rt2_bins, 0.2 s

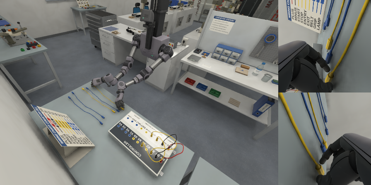R 724 -225 16, 8 -70 -71, 97 -12 22, 11, tips 13 28 124, 22 65 125, 5 43 75, -11 40 66, -27 38 59. L 721 234 16, 7 71 -70, -97 -13 -22, 11, tips 13 -28 124, 22 -64 126, 5 -44 74, -11 -40 66, -27 -37 60. Base. Camera 1210 816 936, -57 -46 -68, -67 74 6

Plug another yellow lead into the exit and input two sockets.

0 128 128 128 128 128 128 242 128 133 128 128 125 128 128 128 128 128 128 128 128 128 128 128 128 128 128 128 128 248 127 124 128 127 131 127 128 128 128 128 128 128 128 128 128 128 128 128
